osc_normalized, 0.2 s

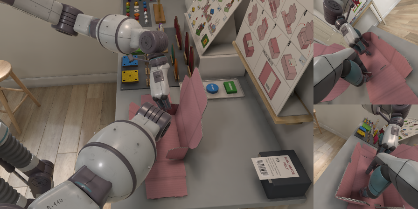R 569 -38 23, 1 1 -100, 21 98 1, 35, tips 20 20 153, 22 96 155, 9 55 93. L 622 103 43, 23 0 -97, 0 100 0, 0, tips 20 -48 153, 25 -66 155, 9 -55 79. Base. Camera 554 -675 775, 3 74 -67, 100 -7 -2

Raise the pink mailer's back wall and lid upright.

[0.000, 0.000, 0.000, 0.000, 0.000, 0.000, 0.39, 0.000, 0.000, 0.000, 0.000, 0.000, 0.000, 0.000, 0.000, 0.000, -0.025, -0.005, -0.067, 0.032, -0.030, 0.002, 1.00, 0.000, 0.000, 0.000, 0.000, 0.000, 0.000, 0.000, 0.000, 0.000, 0.000, 0.000, 0.000]
